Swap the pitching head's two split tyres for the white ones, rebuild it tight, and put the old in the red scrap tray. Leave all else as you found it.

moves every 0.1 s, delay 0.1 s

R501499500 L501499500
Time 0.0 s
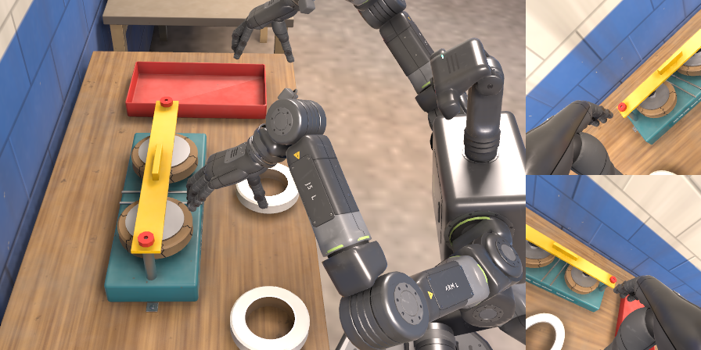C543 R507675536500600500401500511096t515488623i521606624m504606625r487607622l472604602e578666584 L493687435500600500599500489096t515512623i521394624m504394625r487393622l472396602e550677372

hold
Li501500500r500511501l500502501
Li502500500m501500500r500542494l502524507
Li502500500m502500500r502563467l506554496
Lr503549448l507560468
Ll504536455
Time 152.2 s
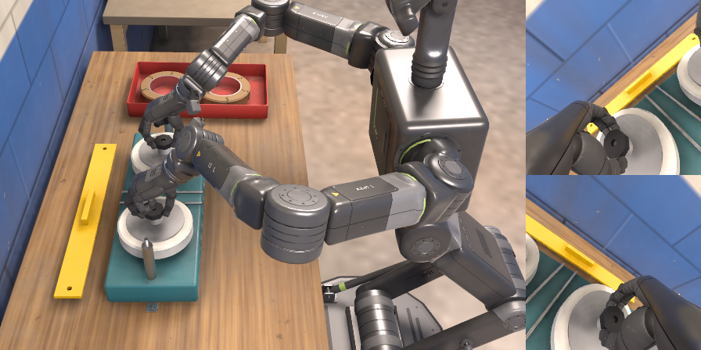C543 R450729524499600500400499503032t516525624i524569625m506573625r490543555l478541551e511679593 L452729468500600500600500495034t514478624i523428625m505429625r490457556l478458551e520664401

R501499503500540500500 L500498500500537501500
R501499504501525500500 L500498500500523501500
R502498505
L501498502
Lt495463486m501517493
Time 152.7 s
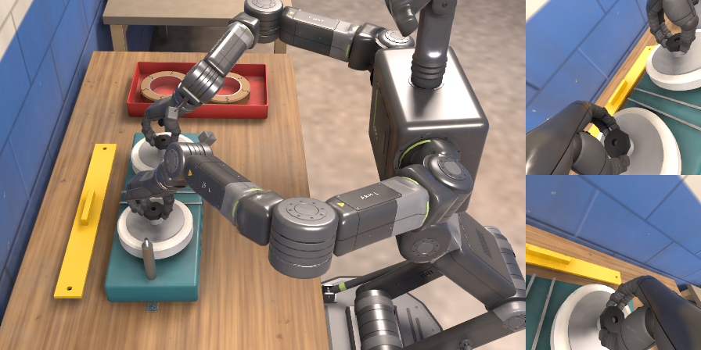C543 R450729524499600500409499542031t518525624i523570625m505573624r490543555l478541551e507679586 L451729467500600500590500457033t519477624i523428625m505430625r490457556l478458551e522665396

R503498503500503499500 L501498502500502500500
R503499503500515499500t505533488 L501498502500514500500
R503499503500529499500 L502498502500529500500
R503499502500537499500e490500467 L502498502500537500500t494463485
R504499503501528499500 L502498503500528500500
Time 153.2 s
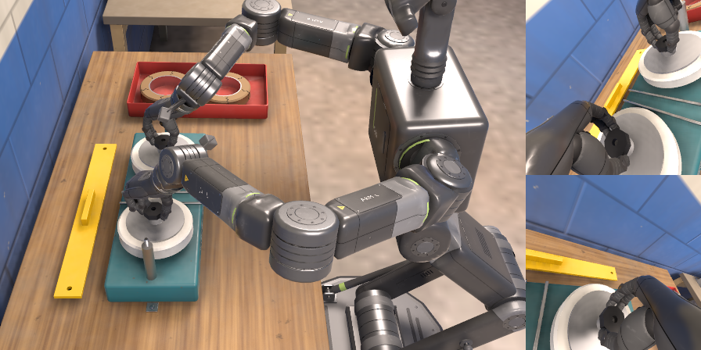C543 R449729524499600500421500562032t517525624i524569625m505573624r490543555l478541551e505680578 L451729467500600500579500438033t519477624i523427625m506430625r490457556l478458551e523670395

hold
R505499504500505499500 L504498504500505501500t492464486i499517496m500515494
hold
R505499504500502499500
Rt505519495i498489497m500489497 Lt495480494i500510498m501509497
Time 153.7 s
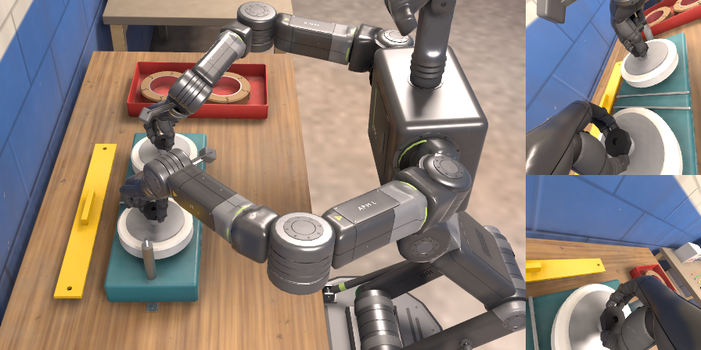C543 R449729523499600500433500574032t514525624i524569625m506574624r490543555l478541551e504679576 L451729467499600501567501426032t519476624i523427625m505431625r490457556l478458551e523672394

Rt500502500i500499500m500499500 L504498503499503500500t499498500i500501500m500501500
Rt500499500i500501500m500501500 Lt500501500i500499500m500499500
Rt500499500i499502500m499501500 Lt499501500i500499500m500498500
Rt500499500i499501500m500502500 L503499503500500499500t500501500i500498500
Rt499499500i499501500m500502500 Lt500502500i500498500m501498500
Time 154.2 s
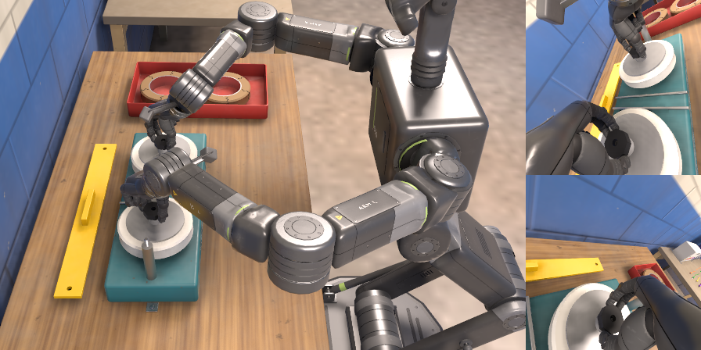C543 R450729524499600500434499575038t515522624i525574626m506576625r490543555l478541551e504679576 L451729468499600500566501424038t518480625i523425625m505428625r490457556l478458551e522672395

Rt499491499i498506499m500508500r500499502l500499501 L502500502500493499500t499509499i500492500m501492499r500501502l500501501
Rt500488499i498509499m500508500r500498506l501498505 L502500501499479500500t498511499i501492500m501489499r500502506l501502505
Rt501492500i498509499m500505500r500499504l500499504 L502499501499466500500t498506500i501495500m501492500r500501503l500501503
R501499500t501498501i500503500m501500500r500497504l500499503 L502498501499459500500t498501500i501500500m501497500r500503504l501501505e497494506
Rm500497501r500498504l500500502 L501499501500454500500i500502500m500501500r500502504l500501504e491513508
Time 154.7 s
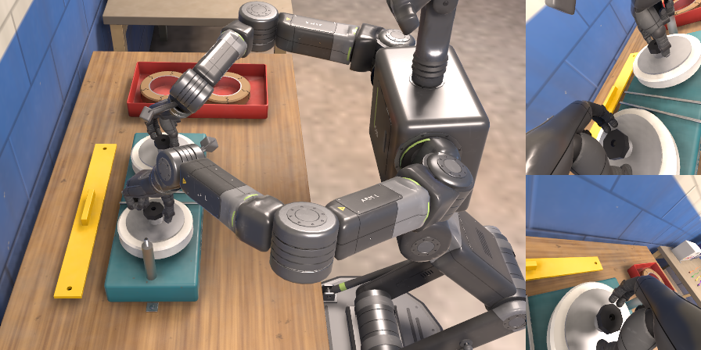C543 R450729525500600500434500576057t515511624i523583625m506584625r490541561l478540555e504679575 L452729468500600500589500454056t516489624i524417625m506418625r490459561l478460555e522667396

Ri501498500m500498500 L500500501500450500500t499499500m500501500e485520515
Rl501500502 L499498500500445501500r500500502
Ri500499500r500500502 L501498501500445501500t499497500i500503500m500502500r500499502l501500501
Rl500500502 L501498501500462501500t500495500i500505500m500504500
Rl500500502 L501498501499482500500t500495500i500505500m500504500
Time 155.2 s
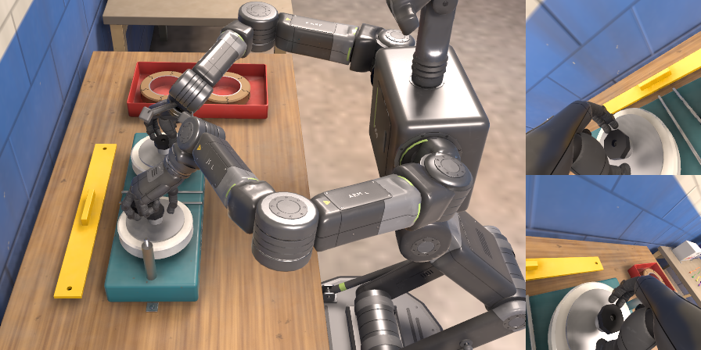C543 R450729524500600500434500575054t515512625i524581625m506582625r490539565l478539558e504679575 L452729468499600501594501533050t515486624i523421625m506420625r490460566l479461559e515672407

Rr500501501 Lt500496500i500505500m500504500
Lt500496500i500504500m500504500
L502499500500499500500i500504500m500504500
L501499500500502500500t500497500i500504500m500504500
L501499500500518500500t500502500i500499500m500504500e507499487
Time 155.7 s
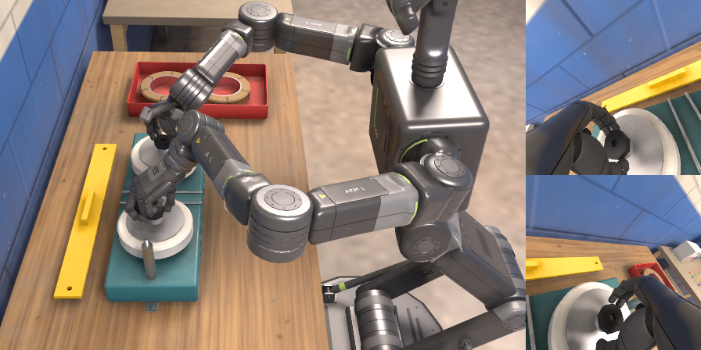C543 R450729524500600500434500575054t515512625i524581625m506582625r490540566l478539559e504679575 L452729468500600500593501536039t515481624i523427625m506427625r490460566l479461559e514671408

L501499500500535500500i500499500m500504500
L502499500500546500500t500494500i500503500m500502500
L502499500500546500500t501478496i499511498m500508497r500500498l500500498
L501498501501531500500t503466490i498517496m500514495r500500497
L501498503501514500500t502465487i498521494m500516493r500500497l501500497
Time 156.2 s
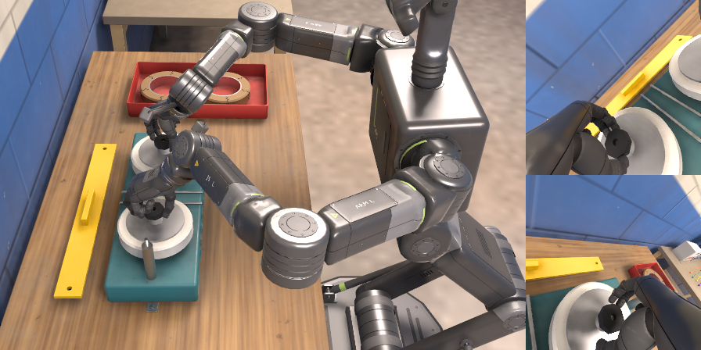C543 R450729524500600500434500575054t515512625i524581625m506582625r490540566l478539559e504679575 L451729467500600500597500476033t520477624i523427625m505431624r490460564l479461558e521674396

Lt498466487m500514494r500500497
L502498505t496467488m500513495r500500497l501500498
Lr500500497l500500498
Lt495467487r500500497l500500498
hold
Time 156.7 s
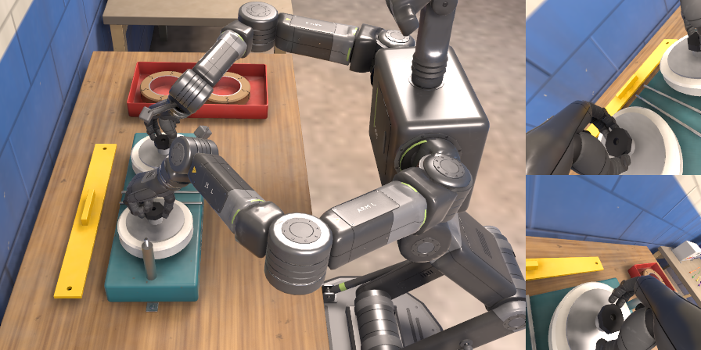C543 R450729524500600500434500575054t515512625i524581625m506582625r490540566l478539559e504679575 L451729467500600500597500474032t520477624i523427625m505432624r490460559l479461554e521674396

R502498503 Lt495467487m501513495r500499497l500499498
hold
hold
Lt494467487r499499499l500499499
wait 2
L502498505500518500500t493467487r500498499l500499499e503496497
L502498505500534500500e505498494
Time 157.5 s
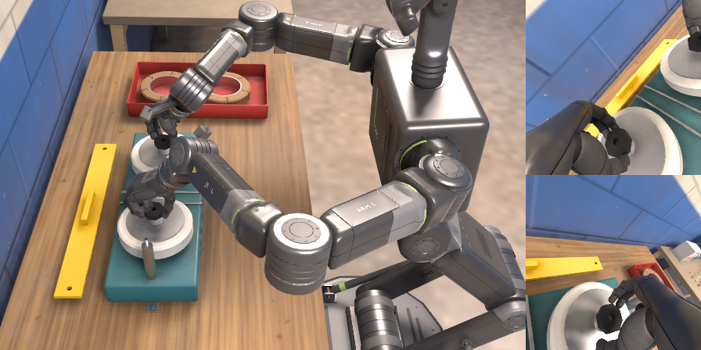C543 R450729525500600500434500575054t515512625i524581625m506582625r490540566l478539559e504679576 L451730467500600500596500473032t519477624i522427625m505432624r490458556l478459552e521674395

L502498505500539500500
L503498505500526501500t491467487i500521494
hold
Lt486467487m502511496
hold
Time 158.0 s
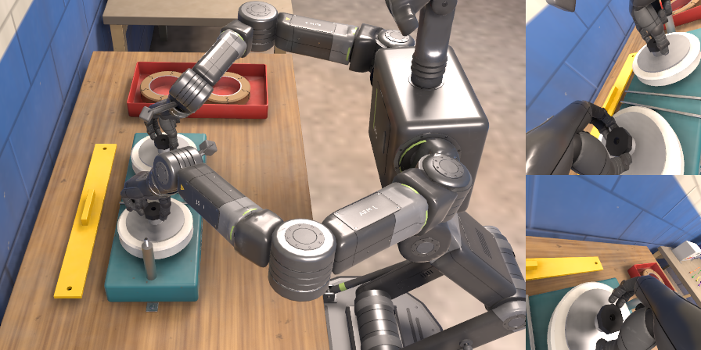C543 R450729525500600500434500575054t515512625i524581625m506582625r490540566l478539559e504679576 L451730466499600500579501439032t523477624i522426625m504433624r490457556l478458551e523675393

Lt491469489i499519495m501510496
L504498506500504499500t494486497i500509498m501505498
Lt500501500i501500500m499500500
Li501499500m500499500
Lt499501500i500498500m500498500
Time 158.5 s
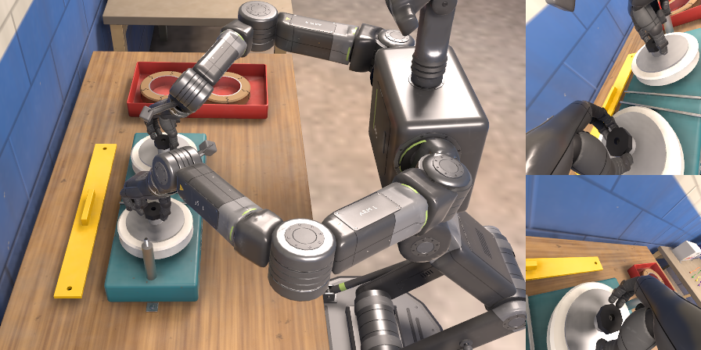C543 R450729525500600500434500575054t515512625i524581625m506582625r490540566l478539559e504679576 L451729467499600500578500438035t524479624i522424625m503432624r490457556l478458551e522675394

Lt499502500i500498500m501497500
Lt499503500i500497500m501497500
Lt496509500i501492500m501490500r500502504l501502503
Lt494508500i501495500m502488500r500501503l500501503
Lt494505500i501499500m502493500r500502506l501502505
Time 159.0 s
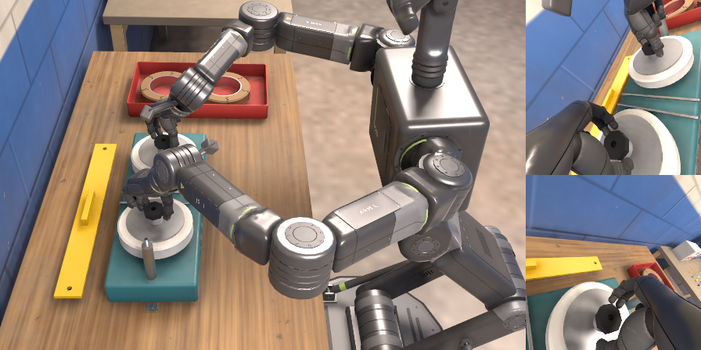C543 R450729525500600500434500575054t515512625i524581625m506582625r490540566l478539559e504679576 L452729468500600500577500436053t520487624i523417626m505420625r490458559l478459553e522675394

L501499500r500501504l500501503
Lm500501500r500500504
Lr500500502l500500502
Lt499499501r500500502
R501499500 L502498501r500500502
L503498501r500500502l500500502
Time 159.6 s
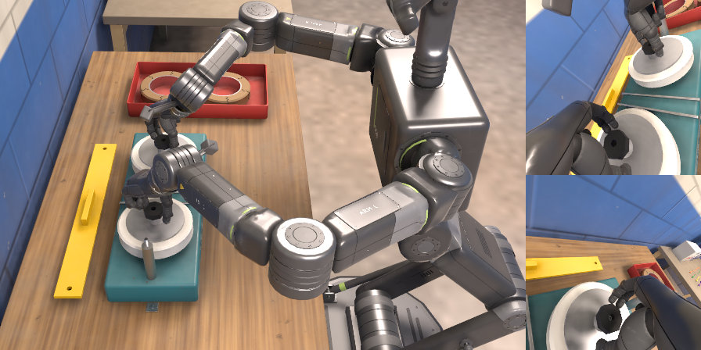C543 R450729525500600500434500575054t515512625i524581625m506582625r490540566l478539559e504679576 L452729468500600500577500437054t515488625i523419626m506418625r490459565l478460558e522675394

hold
Lr500501501l501500501
hold
hold
R501499500500477500500 Ll500501500
R501499500500454500500
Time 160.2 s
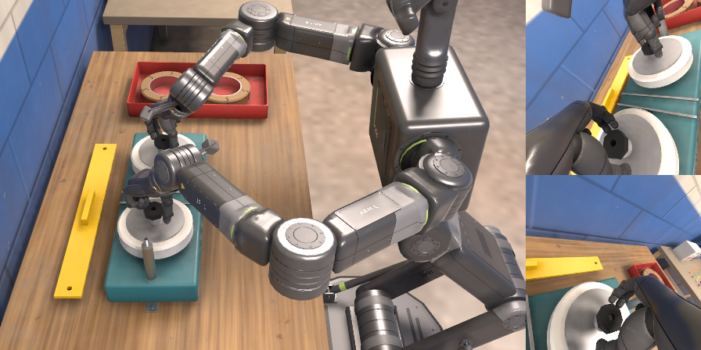C543 R450729524500600500428500570054t515512625i524581625m506582625r490540566l478539559e505679577 L452729468500600500577500437054t515487625i523419626m506418625r490460566l479461559e522675394

R501498502500441500500e519500552
R502498502499439501500
R502498501499439501500e522503544
R501499501500442501500t500502500i500498501m500498501
R500498501500461501500t500505500i500495501m500495501
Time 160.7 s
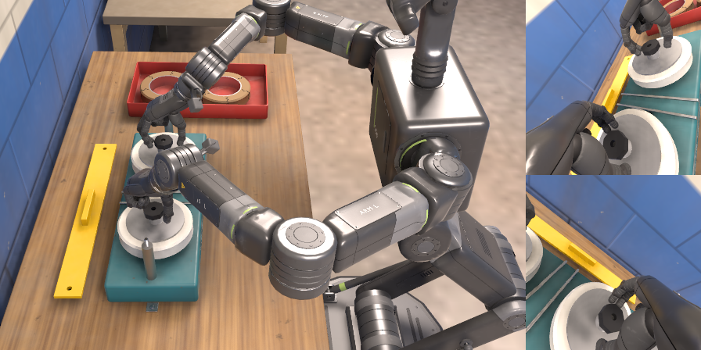C543 R450729525500600501402501479054t515512625i524581625m506581625r490540566l478539559e514680599 L452729468500600500577500437054t515487625i523419626m506418625r490460566l479461559e522675394

R500498500499482501500i500495500m500495500
R501498499499496500500t500505500i500495500m500494500
Rt500504500i500494500m500494500
Rt500504500i500494500m500498500
R502499500500501500500t500504500i500497500m500500499
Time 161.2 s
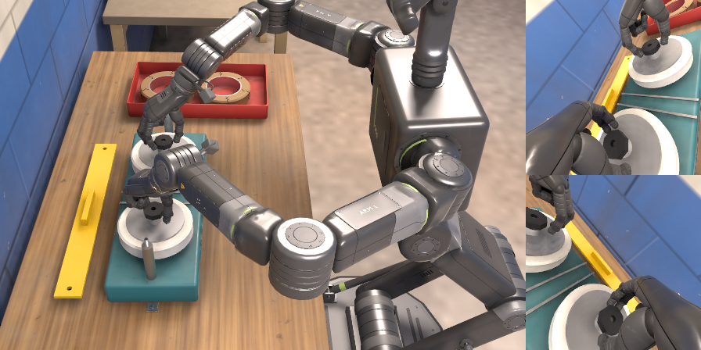C543 R450729525500600500407500464040t515519625i524573626m506575626r490540566l478539559e515681601 L452729468500600500577500437054t515487625i523419626m506418625r490460566l479461559e522675394

R502499500500516500500t500505499i500499499
R502499500500533500500t500505499i500495499m500495499
R501499500500545500500t502518495i499487497m500487497r500500498l501500498e485493474
R500499501500546500500t504530490i497480495m499481494r500500497
R501499503501533500500t504532489i497480495m499479493r500500497l501500497
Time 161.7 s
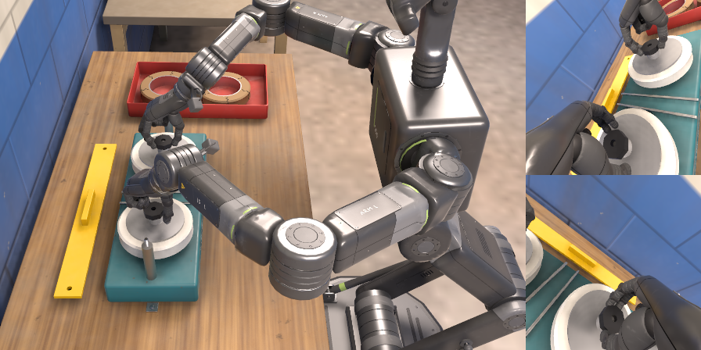C543 R450729523500600499401500513032t511525623i525570625m507575625r490540564l479539558e510679593 L452729467500600500577500437054t515487625i523419626m506418625r490460566l479461559e522675394

Rt509532488i496482494m499478492r500500497
R502498506501505500500t513533488i496484495r500500497l500500498
Rt515533488r500500497l500500498
Rt516533488r500500497l500501498
R502499506
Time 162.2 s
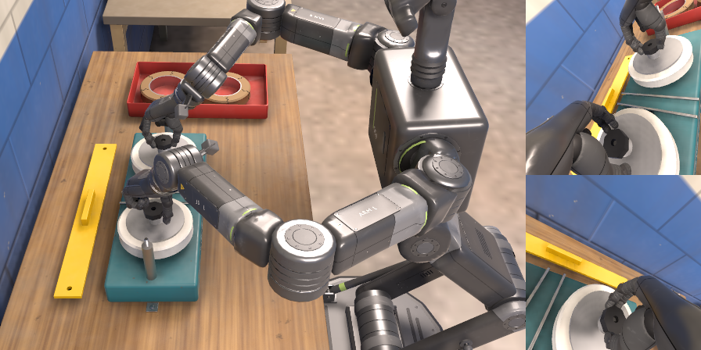C543 R450729523500600500403500525031t508525623i525568625m508575625r490540559l479540554e509679590 L452729468500600500577500437054t515487625i523419626m506418625r490460566l479461559e522675394

Rt516533487i496483494r500501497l500501498
L501498502
Rt517533487m497477492l500501498 L501498503
Rt517533487r499501499
hold
Rt517533487i495482494r500501499
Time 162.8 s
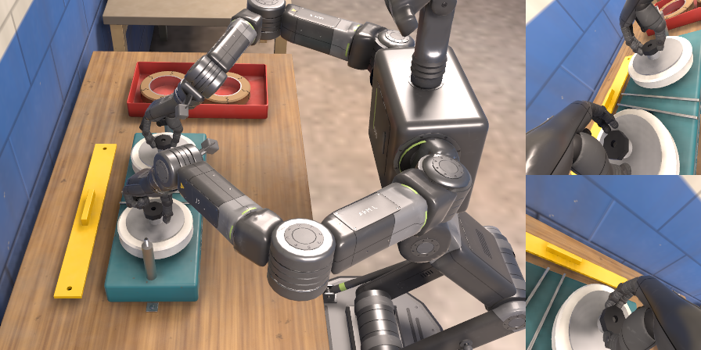C543 R450729523499600500403500525031t510526623i526569625m508575625r490541557l478542552e509679590 L452729468500600500577500437054t515487625i523419626m506418625r490460566l479461559e522675394

L502499501
Rt510519495i497490497m498487496
Rt500502500i500499500m500499500
R502499505500503500500t499499500i501500500m500501500r499500500
Rt500499500i500501500m500501500
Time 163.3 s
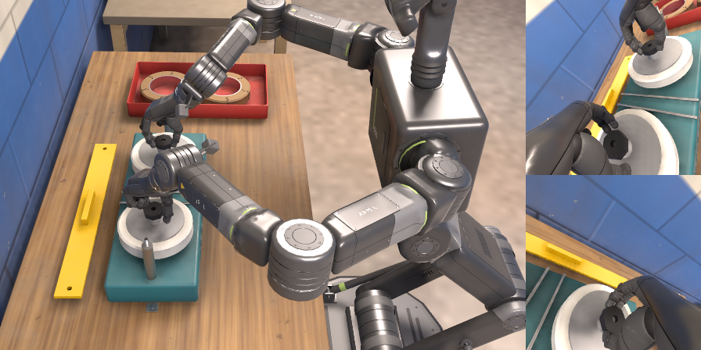C543 R450729524500600500403500525034t510524624i527570625m508577626r490542556l478542551e509679590 L452729468500600500577500437054t515487625i523419626m506418625r490460566l479461559e522675394

Rt500498500i499501500m500501500
Rt500498500i499502500m500502500
Rt501491500i499507499m500507499r500500503l500499501
Rt503489500i498510499m499508499r500499504l500499503
R501499502t503492500i497509499m499504499r501499507
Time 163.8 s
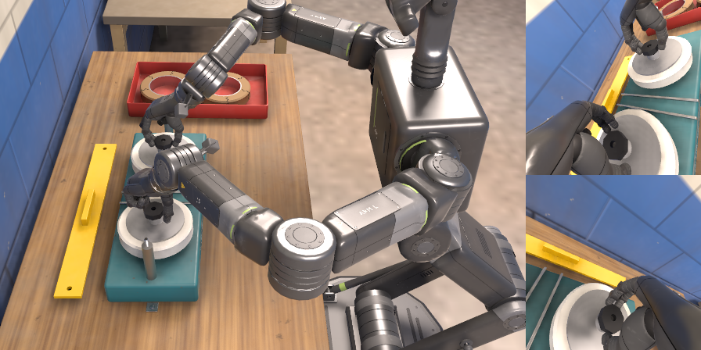C543 R450729524499600500404499527047t511518624i527577625m508582625r490541558l478541552e509679590 L452729468500600500577500437054t515487625i523419626m506418625r490460566l479461559e522675394

Rt503496500i497503500m499499500l501498504
Ri499499501m499496501r500500504l501498504
Rt501500501
Rm500498500r500500502
Rl500500502 L501499500
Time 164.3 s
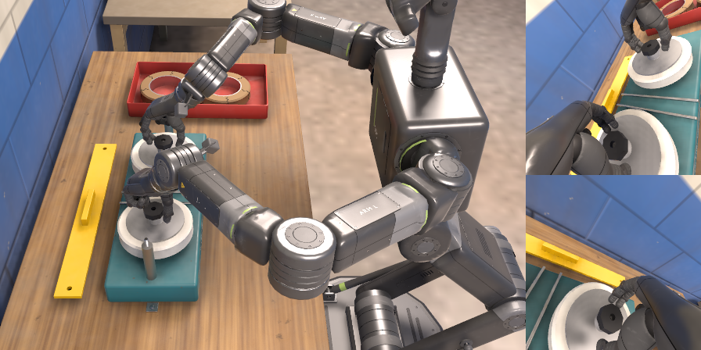C543 R450729525500600500404500527054t515512625i524581626m506581626r490540565l479539558e509679590 L452729468500600500577500437054t515487625i523419626m506418625r490460566l479461559e522675394

R501499500 L501499499
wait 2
R501499500
hold
R501498500t500498500i500502500m500503500 L501497500t500503500i500497500m500498501
R501489500t500492500i500508500m500508500 L501488500t500508500i500492500m500492501
R500478501500499500500t500491500i500509500m500509500 L500478499500499500500t500509499i500492500m500492500
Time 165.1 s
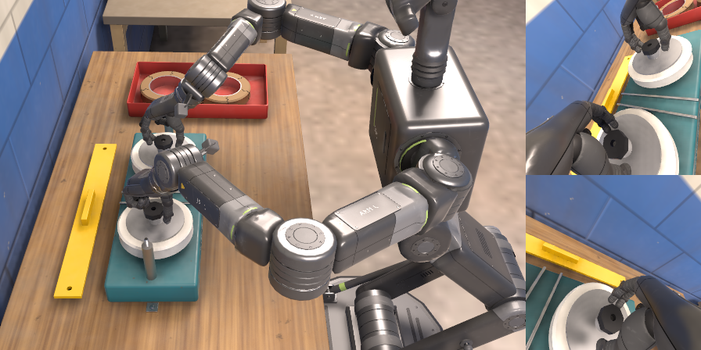C543 R450729524500600500404500527056t515511625i524583626m506583625r490541566l478539559e509679590 L452729468500600500577500437057t515489625i523417626m506417626r490460566l479461559e522675394

R490472506500497500500m500506500 L492473494500494500500
R478475513500495500500e503488503 L482477487500488500500
R465487521500493500500 L470490480500484500500t500501500
R457500525500493500500 L462504474500483500500e493499510
R454511527500493500500 L459516471500483500500
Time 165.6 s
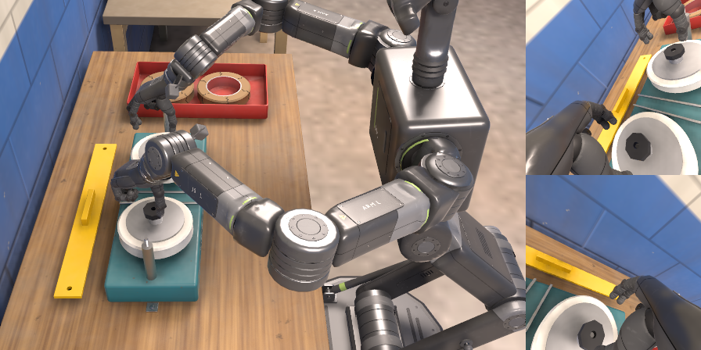C543 R441719530500600500402500520072t515503625i524591626m506590625r490541566l478539559e510676591 L444720462500600500586500450071t515497624i523410626m506410625r490460566l479461559e521672396

R455517526500493501500 L458520471500483501500
R458522524500492501500 L461523471500483501500
R460526523500492501500 L462525472500483501500
R462530522500493501500 L464528473500483501500
R464534520500493501500 L465531474499483500500
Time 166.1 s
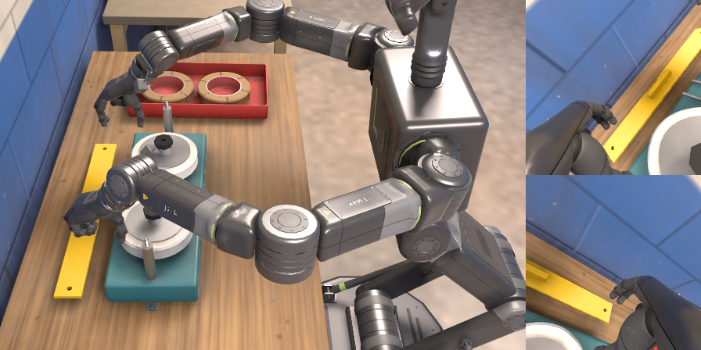C543 R419730542501600500400501508072t515503625i524591626m506590625r490541566l478539559e508684586 L424731448500600500597500476072t515497624i523410626m506410625r490460566l479461559e515678404

R470537517500493501500e493520478 L470533478499484500500
R478537513500494501500e494519478 L476533483499485501500
R486532509500495501500 L483529488500488501500
R492526505 L489523492500491501500
R497515502500498501500 L495513495500495501500
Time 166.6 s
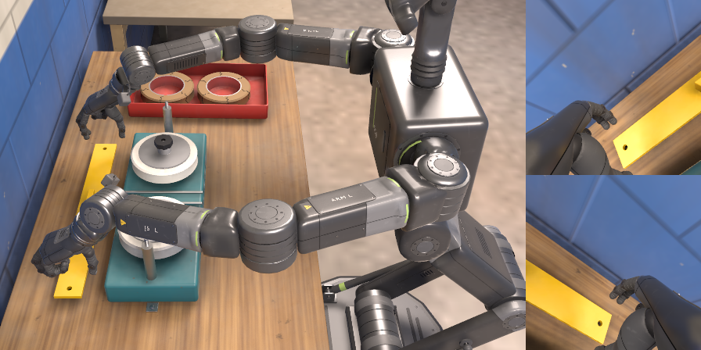C543 R407747549500600500400500498072t515503625i524591626m506590625r490541566l478539559e505692578 L411747439501600500600499500072t515497624i523410626m506410625r490460566l479461559e510687416

L499505498
hold
hold
hold
R501506501 L501507501
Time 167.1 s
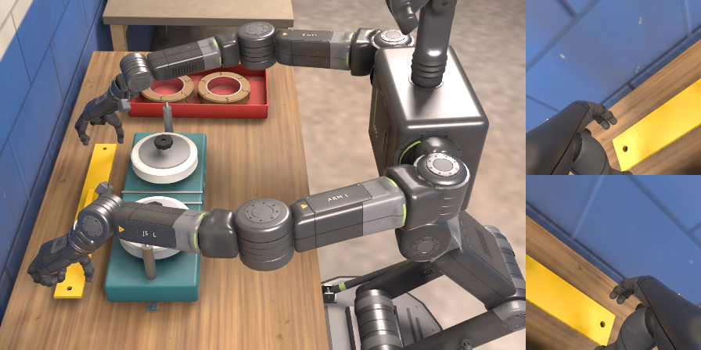C543 R406749549500600500400500497072t515503625i524591626m506590625r490541566l478539559e505693577 L410749438500600500600500503072t515497624i523410626m506410625r490460566l479461559e509688417

R501513501 L501514501
R501517501 L501517501
R501514500500501500500 L501514501
R502513500 L501512501
R502511500t500501500i500499500m500497500 L502512500t500496500i500502500m500503500
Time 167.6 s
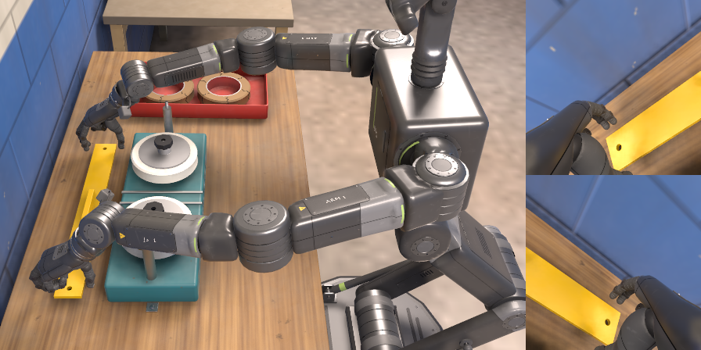C543 R406756549500600500400500497072t515503625i524591626m506590625r490541566l478539559e505697575 L409756439500600500600500503072t515497624i523410626m506410625r490460566l479461559e509693419

R502507501t500503500i500496500m500495500 L502507500t500494500i500504500m500505500
R502502500m500495500 Lt500494500i500504500m500505500
Rt500503500i500496500m500495500 Lt500495500i500504500m500505500
Rt500503500i500496500m500495500 Lt500495500i500504500m500505500
Rt500503500i500496500m500495500 Lt500495500i500504500m500505500
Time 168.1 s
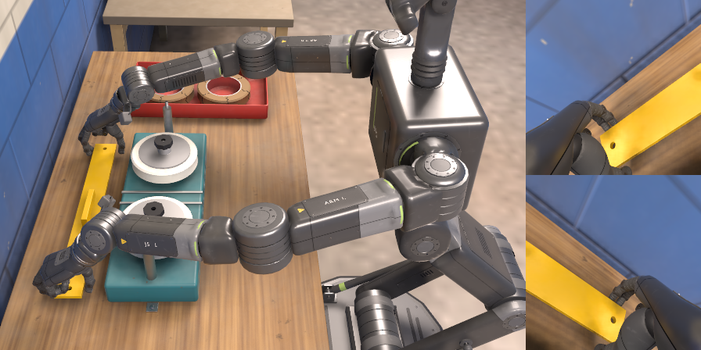C543 R406759550500600500400500497063t515506625i524586626m506584625r490541566l478539559e505698574 L409759439500600500600500503058t515490624i523415626m506417625r490460566l479461559e509694420

Rt500503500i500496500m500495500 Lt500496500i500504500m500505500
Rt500503500i500496500m500500499 Lt500501500i500505500m501500500
Rt500503500i500495500m500501500 Li500505500
Rt500504500i500495500 Lt500495500i500501500m500503500
Rt500504500i499500500 Lt500487499i500503499m500506499r500500498l500499498
Rt500502500i499498500m500498500 Lt501481498i500506499m499508498r500500497l501500497
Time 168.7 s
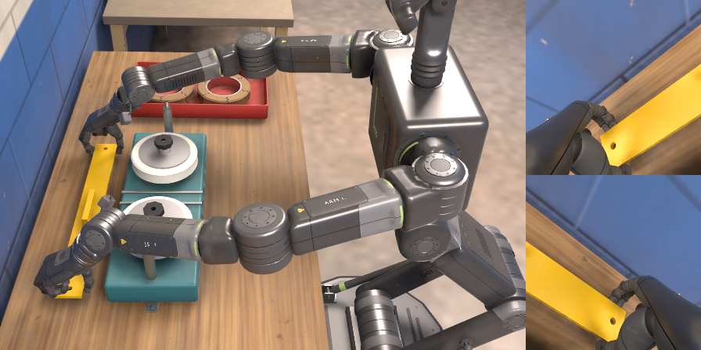C543 R406759550500600500400500497055t515511625i524580626m506582626r490541566l478539559e505698574 L409759439500600500600500503053t515488624i524420626m506420626r490460566l479461559e509694420

Rt501508499i499495499m500495499r500500498l501501499 Li499508499m500508498r500500497l501499497
Rt501514498i500491498m500492498r500500497l501500497 Lt501482497i499509499m500510498r500500497l501499497
Rt501517498i500490499l501500497 Lr500500497
R502498500t501518498i499489499m500492499r500500497 Lr500500497l500500498
Rr500500497l501500497 Lr500500497l500500498
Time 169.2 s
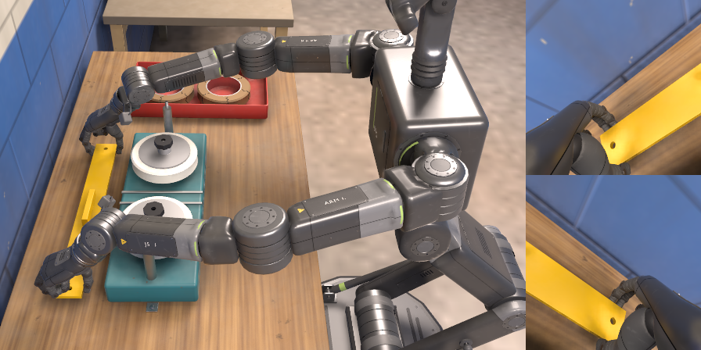C543 R406759550500600500400500497051t515513624i524579625m507579625r490540563l479539557e505698575 L409759439500600500600500503051t515486624i523420625m507420625r490460561l479460555e509694420

hold
Rr500500497l500500498 Lr500499497l500499498
Rl500501498
R502495500r499501497 L501495500
R502489500 L501489500r499499499l500499499e498492502
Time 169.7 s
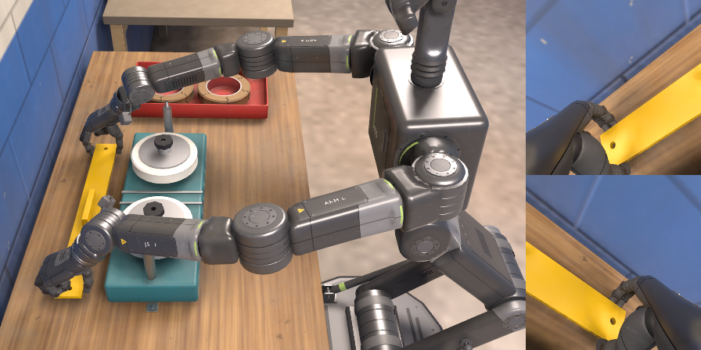C543 R406759550500600500400500497051t515513625i524579625m507579625r491540559l479540553e505698575 L409759439500600500600500503051t515486624i523420625m507420625r490459557l479459552e509694420

R502483500l500501499 L502483501
R502478501 L502478501
R506472500r500501499l500501499 L506473501r500498499
R510465500e502482514 L509465500
R517459501e505478523 L517459501
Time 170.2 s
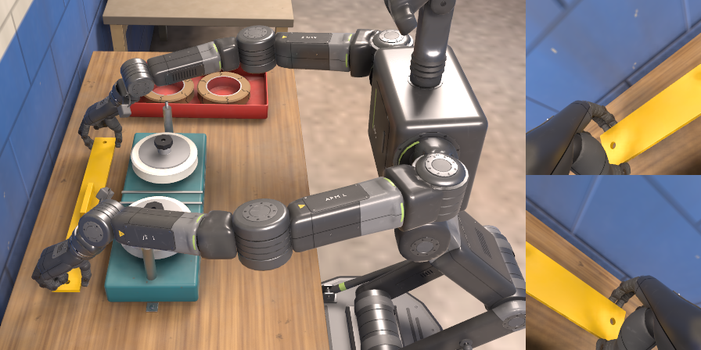C543 R407750550500600500400500498051t515513625i524579626m507579625r490542557l478541551e506693580 L410751439500600500600500503051t515486624i523420625m507420625r490458556l478458551e510687415

R524454501m499492498r500501499e508476528 L524454502
R530453502e511478531 L530453502
R532453502e513478529 L533452502
R533455502e512480525 L534455502
R535455502e514480524 L535456502
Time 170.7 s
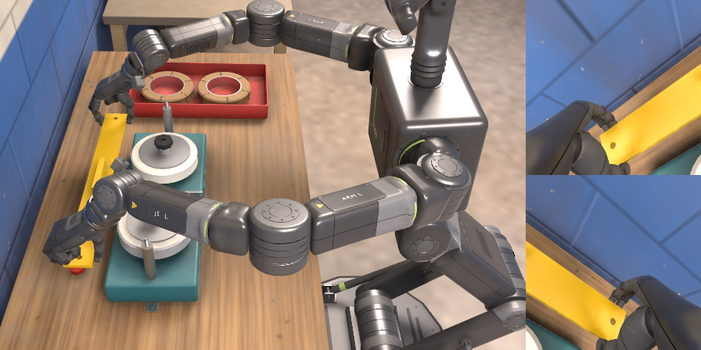C543 R419730550499600500400499498051t515513625i524578626m506579625r490542556l478541551e512682595 L422730439499600500600501503051t515486624i523420625m507420625r490457556l478458551e518672401

R537457502e515482523 L537458502
R540460502500499499500e517483523 L540460503
R543467502e518487523 L544467503
R547476502e520490524 L547476503
R544489502e519495522 L544489503
